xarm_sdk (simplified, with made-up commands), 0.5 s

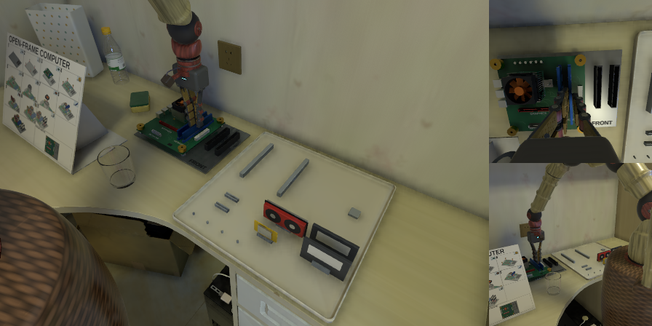R 692 -44 846, 0 0 -100, -34 -94 0, 8. Base. Camera -2 -407 1379, 70 21 -68, 29 -96 0
arm.set_servo_cartesian([692.2, -44.3, 846.3, 179.8, 0.0, -19.6])
arm.set_gripper_position(51)
base.move(0.0, 0.0, 0.0)

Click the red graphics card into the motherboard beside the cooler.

arm.set_servo_cartesian([666.3, -74.9, 897.8, 179.7, 0.0, -26.5])
arm.set_gripper_position(193)
base.move(0.1, 0.0, 0.0)
